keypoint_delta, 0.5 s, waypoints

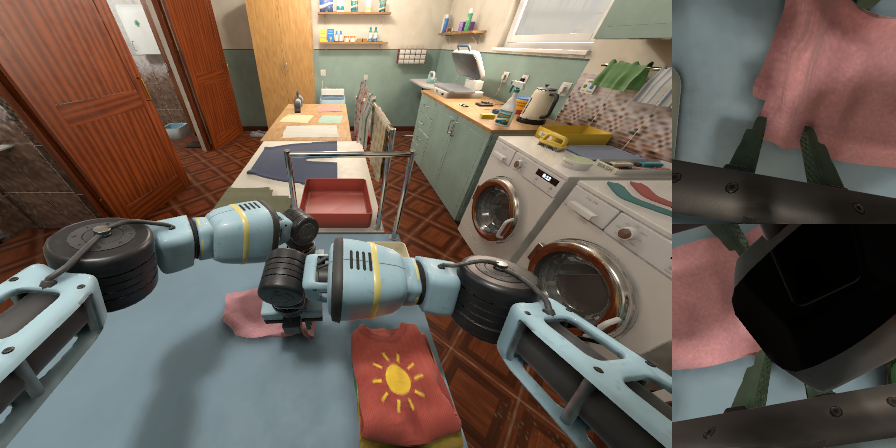R -83 495 251, 0 99 14, 100 0 5, 30. L -83 534 369, 1 99 -13, -100 1 -4, 38. Base. Head 0 39. Camera 1348, 0 63 78, 100 0 0

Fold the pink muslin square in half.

R508478493500500498500500498 L507496501495500497509500499 B500500500 E500500
